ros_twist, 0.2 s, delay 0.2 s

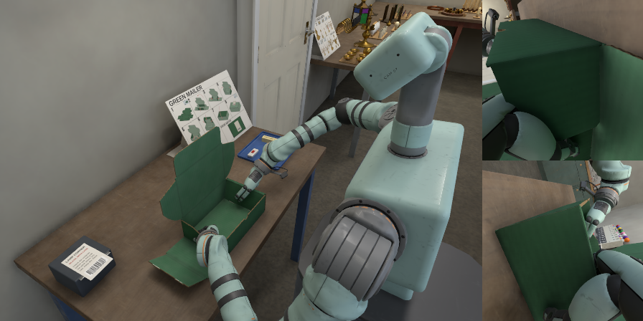R 484 -117 31, 44 18 -88, -8 98 16, 18, tips 12 25 103, 17 56 105, 3 55 105. L 493 117 34, 77 4 -63, -5 100 1, 0, tips 12 -31 104, 18 -39 105, 4 -41 104. Base. Camera 21 599 804, 44 -68 -58, -84 -55 0

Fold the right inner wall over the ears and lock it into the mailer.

right_twist: {linear: {x: 0.001, y: -0.004, z: 0.005}, angular: {x: 0.24, y: 0.00, z: 0.10}}
right_gripper: {position: 0.000}
right_thumb: {thumb_x: 0.005, thumb_y: 0.018, thumb_z: -0.010}
right_index: {index_x: 0.000, index_y: -0.016, index_z: -0.004}
right_middle: {middle_x: 0.001, middle_y: -0.018, middle_z: -0.002}
left_twist: {linear: {x: 0.000, y: -0.002, z: 0.000}, angular: {x: 0.00, y: 0.00, z: 0.00}}
left_gripper: {position: 0.000}
left_thumb: {thumb_x: 0.000, thumb_y: 0.000, thumb_z: 0.000}
left_index: {index_x: 0.000, index_y: 0.000, index_z: 0.000}
left_middle: {middle_x: 0.000, middle_y: 0.000, middle_z: 0.000}
cmd_vel: {linear: {x: 0.000, y: 0.000}, angular: {z: 0.00}}
